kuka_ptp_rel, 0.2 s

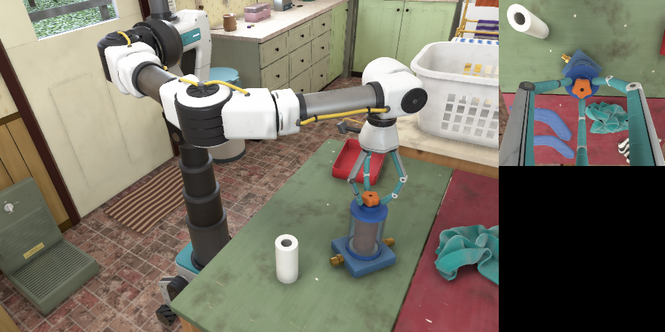R joints 87 25 -86 66 -94 91 161, 633 -74 211, 0 0 -100, 50 87 0, 47, tips 0 -30 199, 26 15 199, -26 15 199. Torso joints 434. Camera 785 -776 771, -48 68 -56, 84 54 -7

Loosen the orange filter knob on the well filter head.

PTP_REL {A1 0.15, A2 0.01, A3 -0.29, A4 -0.01, A5 0.22, A6 -0.15, A7 0.00}
GRIP(47.4)
